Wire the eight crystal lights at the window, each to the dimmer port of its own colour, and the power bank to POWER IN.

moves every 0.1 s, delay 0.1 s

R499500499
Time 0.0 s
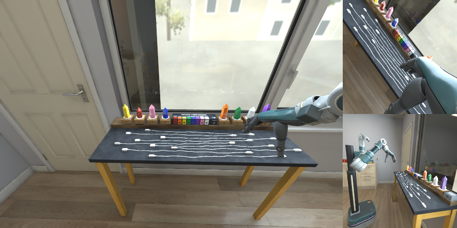C532 R575571325500600499462501592096t515488623i521606624m504606625r487607622l472604602e620580257 E478531

R499498499
R499493499e500494499
R499486499e500487498
R499479499e500481499
R499474499e500478502
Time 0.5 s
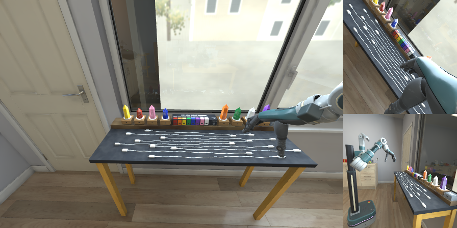C532 R575571324500600499462501592096t515488623i521606624m504606625r487607622l472604602e620578257 E478531

R499475500e500479502
R499477500e500480500
R499479499e500480498
R499480499e500481498
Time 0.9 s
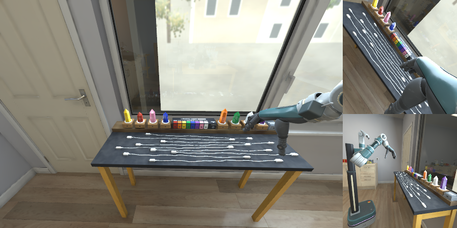C532 R575570324500600499462501592096t515488623i521606624m504606625r487607622l472604602e620579258 E478531

R499479499e500481499
R499479499e500481499
R499480499e500481498
R499480499e500481499
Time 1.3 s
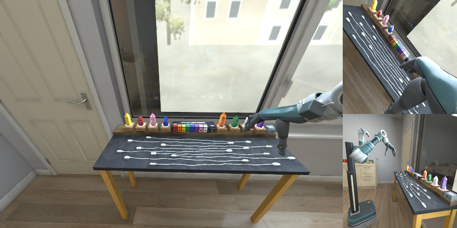C532 R575569324500600499462501592096t515488623i521606624m504606625r487607622l472604602e620578258 E478531

R499480499e500482499
R498482499e500483499
R498484500e500485498
R499483500e500484498
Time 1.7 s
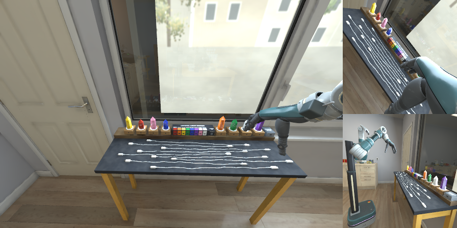C532 R574569324500600499462501592096t515488623i521606624m504606625r487607622l472604602e620578258 E478531

R499480499e500482498
R499480499e500481498
R499483499e500483496
R499490499e500488494
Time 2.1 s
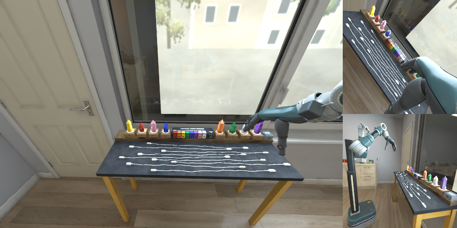C532 R575570325500600499462501592096t515488623i521606624m504606625r487607622l472604602e620579257 E478531

hold
hold
hold
hold
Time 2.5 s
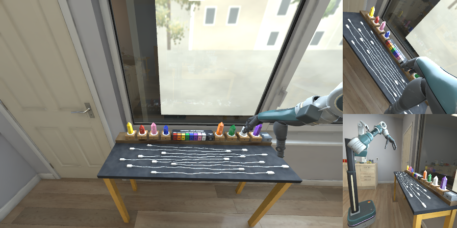C532 R575572324500600499462501592096t515488623i521606624m504606625r487607622l472604602e620580256 E478531

hold
Rm500499500
Ri498500500m500488501r500494501l500499500
Ri496500500m500457488r500467498l502482507
Ri495500500m502442464r502439474l505451500
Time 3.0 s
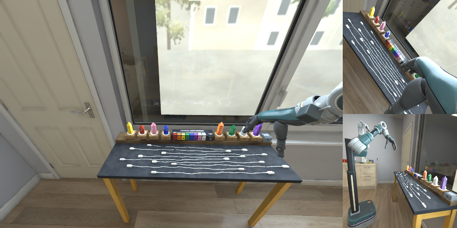C532 R574571324500600499462501592096t515488623i520606624m504598626r487602622l472603603e620579256 E478531

Rm502457455r502446453l507438474
Ri498500500m502481466r504471452l505458454
Rr502493474l503487461
Rm500498493r500499492l501500483
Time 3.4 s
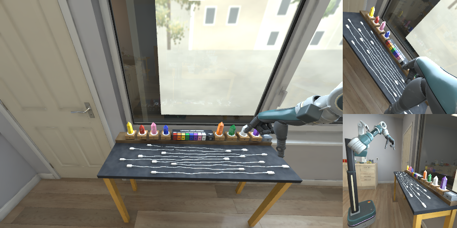C532 R574571324500600499462501592071t515488623i516605624m506544580r490540574l478538571e620579257 E478531

Rm500500496r500500495l501500494
hold
R503500501501501499500r500501497
R510501503503503498500l500500499
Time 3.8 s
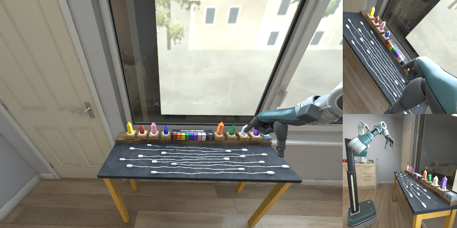C532 R575571325500600499462501593072t515488623i515606624m506543575r490540567l479539560e620580256 E478531

R518504505505506497500r500500499e498513492
R527506507507508496500e496519490
R535508508509510495500e494524488
R542511508509513493500e493528486
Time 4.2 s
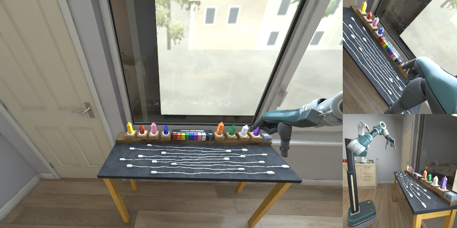C532 R585574328505600508472494596072t515488623i515606624m506543575r490540566l479539560e619586253 E478531

R548515506509515492500e490533486
R552520504509516491500e486536486
R555525501508517490500e481542488
R555530498506518488500e477544491
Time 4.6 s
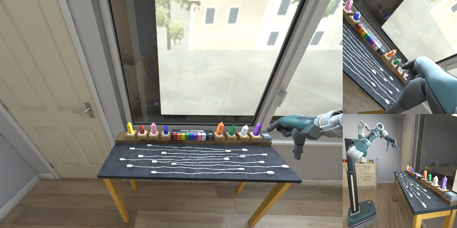C532 R604580331516597517489485598072t515488623i515606624m506543575r490540566l479539560e614600248 E478531

R552534494503519488500e473545494
R547539491501519488500e469545497
R540542489498518488500e464545501
R532544488496516489500e461543505
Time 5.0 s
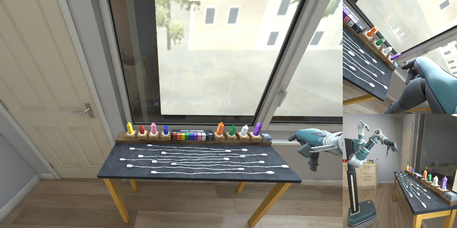C532 R627597328537592512515482597072t515488623i515606624m506543575r490540566l479539560e602618246 E478531

R523544488494514489500e459539508
R514543489492512490500e458536510
R506540491491511491500e458530512
R499535493491509493500e459525514
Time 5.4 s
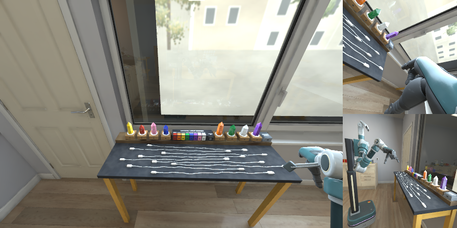C532 R634612324548588498528487595072t515488623i515606624m506543575r490540566l479539560e585633250 E478531

R495530495491507494500e462520514
R492524496491505495500e467516513
R491520497492504495500e472512511
R491514498494503496500e477509509
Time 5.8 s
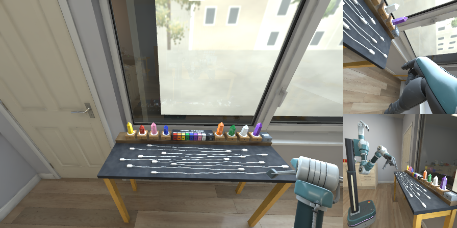C532 R633624321553583483536496593072t515488623i515606624m506543575r490540566l479539560e571640255 E478531

R493509499496502498500e483506507
R495505499497501499500e491502505
Re497501502
hold
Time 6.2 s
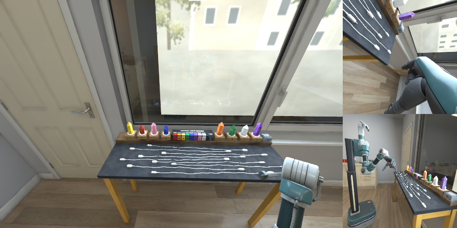C532 R631628321555580477538501592072t515488623i515606624m506543575r490540566l479539560e566642256 E478531

hold
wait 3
R499498498
hold
hold
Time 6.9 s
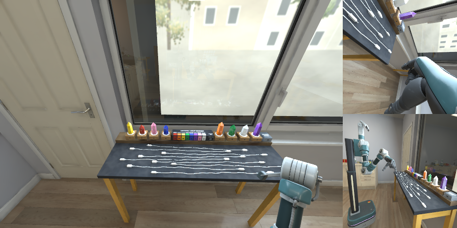C532 R631628321555580477538501592072t515488623i515606624m506543575r490540566l479539560e566642256 E478531

hold
B500499501
B499495503
B499489506
B498482510
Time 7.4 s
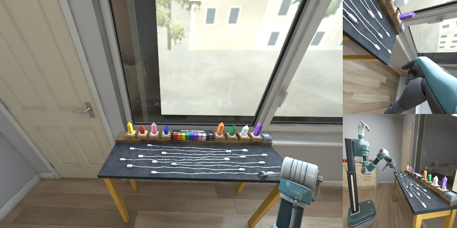C532 R631627321555580477538501592072t515488623i515606624m506543575r490540566l479539560e567642256 E478531

B498476513
B497470517
B497465520
B496460523
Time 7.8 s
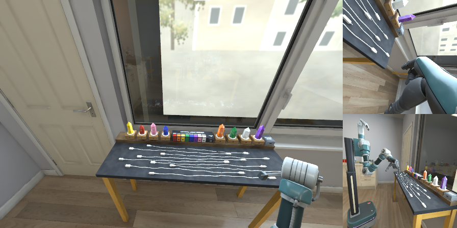C532 R631628321555580477538501592072t515488623i515606624m506543575r490540566l479539560e567642257 E478531

B496456525
B496453527
B496450528
B495447529
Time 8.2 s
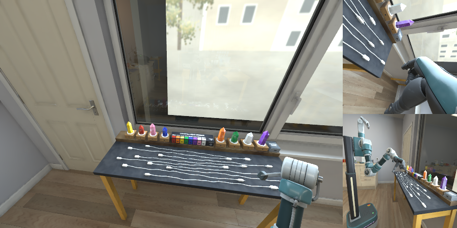C532 R631628321555580477538501592072t515488623i515606624m506543575r490540566l479539560e567642257 E478531

B495445530
B495445531
B496446532
B496446531
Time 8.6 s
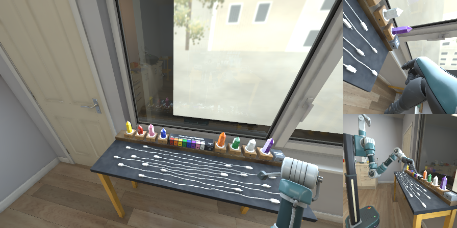C532 R631628321555580477538501592072t515488623i515606624m506543575r490540566l479539560e566642257 E478531

B496448530
B495450528
B496453527
B496456524
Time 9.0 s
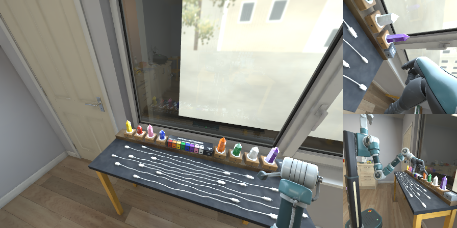C532 R631628321555580477538501592072t515488623i515606624m506543575r490540566l479539560e566642256 E478531

B497461522
B496467519
B497472517
B497477513
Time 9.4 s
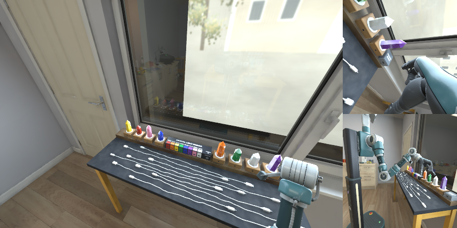C532 R630627320555580477538501592072t515488623i515606624m506543575r490540566l479539560e565642256 E478531

B498483510
B499490506
hold
hold
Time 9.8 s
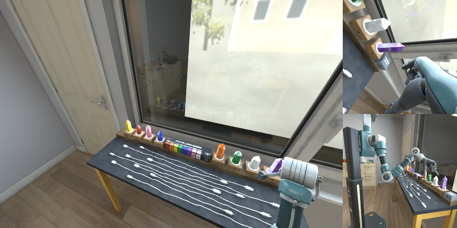C532 R630628320555580477538501592072t515488623i515606624m506543575r490540566l479539560e566642256 E478531

hold
hold
hold
hold
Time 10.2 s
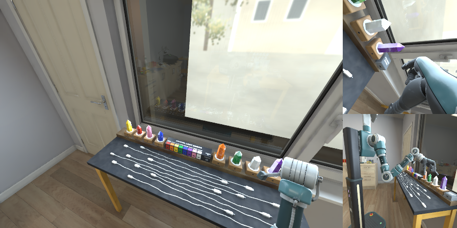C532 R631628321555580477538501592072t515488623i515606624m506543575r490540566l479539560e566642256 E478531

hold
hold
E498503
E485520
E466545
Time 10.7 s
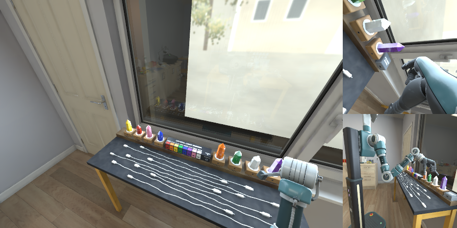C533 R630627322555580477537501593072t515488623i515606624m506543575r490540566l479539560e566641257 E477532

E450565
E449567
E464548
hold
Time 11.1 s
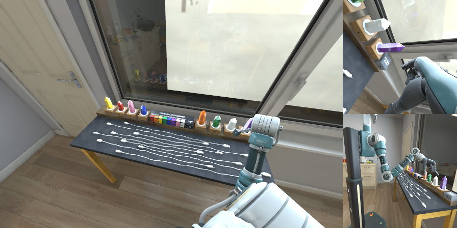C547 R610622346559580488519501598072t515488623i515606624m506543575r490540566l479539560e559636271 E467546

hold
hold
hold
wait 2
R494507502501501500500t500503501i500497501
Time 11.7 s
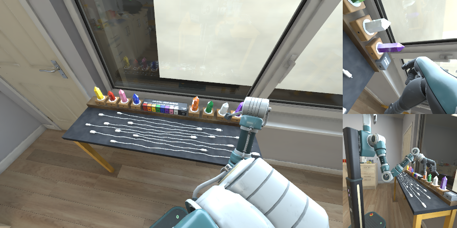C549 R607621349559580489517501599072t515488623i515606624m506543575r490540566l479539560e558635273 E465548

R489513504502502501500t500509502i500492502
R487516505505507504500t500511501i500489501
R489512504509511506500t500512500i500487499
R489512504511514507500t500509497i500489493
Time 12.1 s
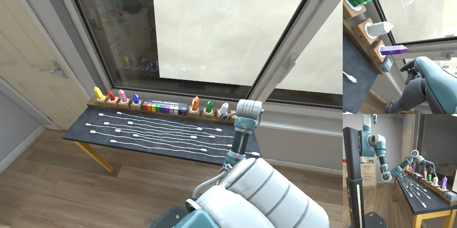C549 R602627352553584490528494596051t515501624i515590625m506543575r490540566l479539560e551637272 E465548

R489513504511515508500t500509492i500488486
R489514504511515508500t500512484i500489484
R489514504511514507500t501510485i501490489
R488515504511514507500t501510490i502490496
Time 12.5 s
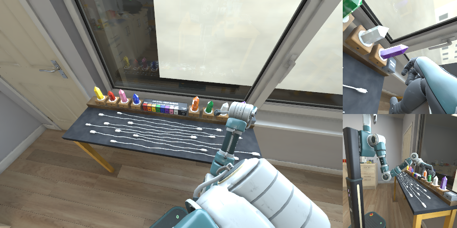C549 R597633354542591493548484586029t516515609i516575608m506543575r490540566l479539560e540638273 E465548

R488515504511515508500t501511496i501490499
R488515504511515508500t501510499i501488500
R488515504511514507500t501510499i501489500
R488516504511514507500i501495500
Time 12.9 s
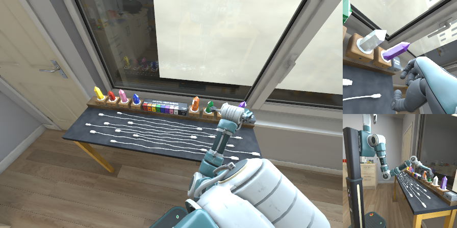C549 R593639356532595498565479573012t517526607i518563608m506543575r490540566l479539560e528638274 E465548

R488516504511515507500t500504500i500496500
R488516504511515508500t500506500e484498499
R488516503511514508500t500498499i501495498m500500499e494500495
R490517502511514508500t501508495i503487493m500500497r500501498l500500498e500502492
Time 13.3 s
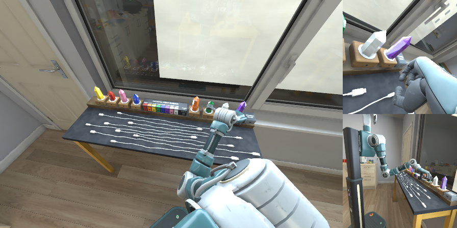C549 R588646358522597507581478555004t517532606i518559608m506543574r490540566l479539560e521638273 E465548

R491517502511514508500t500502500i500499500m500501500r500501500l500500499e499502493
R492516502511515508500i499504502m500500501r500500501l500500501e501502494
R493516501511515508500t500499501i498504502r500500501l500500501e502502493
R495516499511515508500t500500501i499503501e503502493
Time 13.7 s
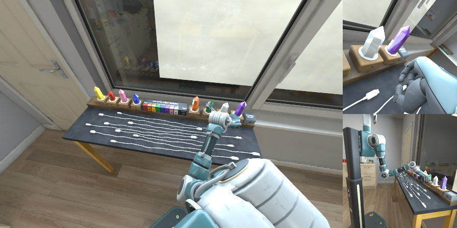C549 R584654360513597519593481531001t518535605i519557607m506543574r490540566l479539560e521638271 E465548

R496516499511514508500e503501493
R497515499511514508500e504502494
R498514498511515508500e505502494
R499513498511515508500e506502495
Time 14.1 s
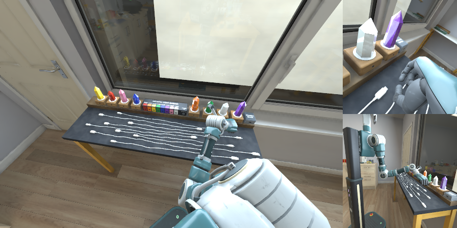C549 R583659360509595530599487511001t518535606i518559608m506543574r490541566l479539560e522639268 E465548

R500512498511515508500e506501495
R500511497511514508500e507501495
R500510497511514507500e506501495
R499510498509511506500e506502496
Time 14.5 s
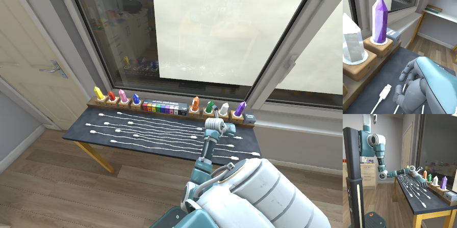C549 R583665360507590544599499487001t518535606i518559608m506543574r490541566l479539560e524640265 E465548

R499510498505507504500e506501497
R500507498502503502500e505501498
hold
hold
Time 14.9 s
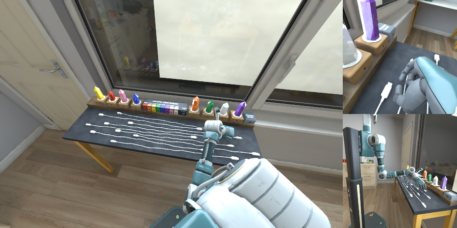C549 R583667360506589546598502483001t518535606i518559608m506543574r490541566l479539560e526640264 E465548

hold
R502499509
R504500518
R506501524500501500500
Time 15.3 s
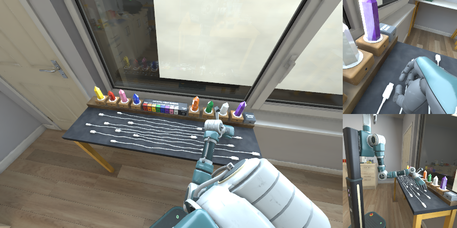C549 R584667365506589546598502483001t518535606i518559608m506543574r490541566l479539560e527639268 E465548

R505503522
R504504516
R502506510
hold
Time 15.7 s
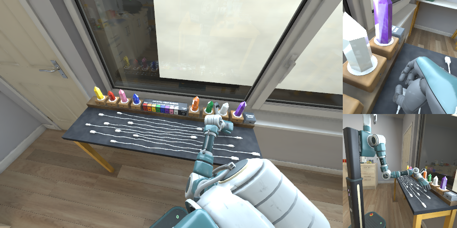C549 R586669371507589545598502482001t518535606i518559608m506543574r490541566l479539560e528638275 E465548

R500501501
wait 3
R500501498
R500503498500501501500
R500505498
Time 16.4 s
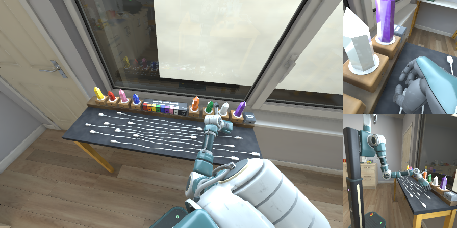C549 R586670371507589546598502481001t518535606i518559608m506543574r490541566l479539560e528638275 E465548

R500505499
R500505498
R500506498
R499506498
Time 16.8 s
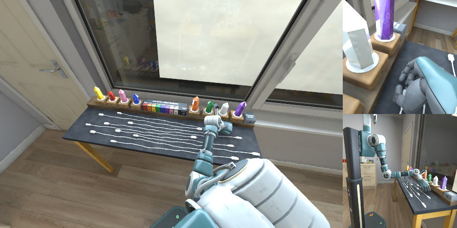C549 R586672371506589545598503481001t518535606i518559608m506543574r490541566l479539560e528638275 E465548

R499506499
R499505499
R500505499
R500505498
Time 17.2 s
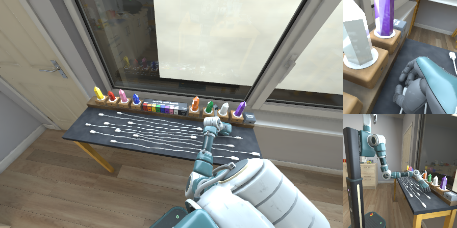C549 R586675371506589546598503481001t518535606i518559608m506543574r490541566l479539560e528638275 E465548

R500499499t499500500
hold
hold
hold
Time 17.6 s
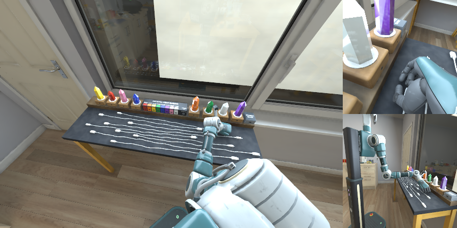C549 R586675371506589545598503481001t517535606i518559608m506543574r490541566l479539560e528638275 E465548

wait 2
R499499495501499499500
R498498492501498499500
R498499490
R498499491
